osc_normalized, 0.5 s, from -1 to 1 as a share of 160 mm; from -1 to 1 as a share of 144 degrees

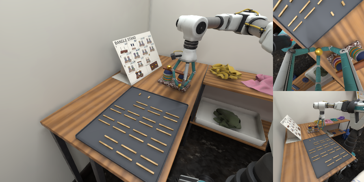R 383 -267 101, 0 0 -100, 33 -94 0, 24, tips 0 -18 198, 17 9 198, -16 8 198. Camera 270 389 485, 42 -71 -56, -85 -52 1

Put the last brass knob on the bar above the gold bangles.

[0.078, -0.319, 0.169, 0.001, 0.000, 0.248, 0.90, 0.000, 0.000, 0.000, 0.000, 0.000, 0.000, 0.000, 0.000, 0.000]
